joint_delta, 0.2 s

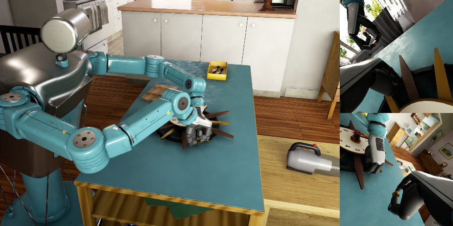R joints 107 24 -71 80 72 -68 12, 703 -59 97, 1 0 -100, 75 66 0, 4, tips 18 33 106, 18 59 108, 6 44 63. L joints 106 31 -84 76 101 -57 -31, 671 87 17, 0 0 -100, -32 95 0, 1, tips 16 -38 124, 20 -55 125, 6 -54 125. Torso joints 58. Base. Camera 772 -893 655, -18 87 -47, 98 21 1

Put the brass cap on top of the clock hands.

R498587527596535467493496t500503498i501494498m500500500 L504501500503500497504499t504472486i500520490m499512493 B500500500
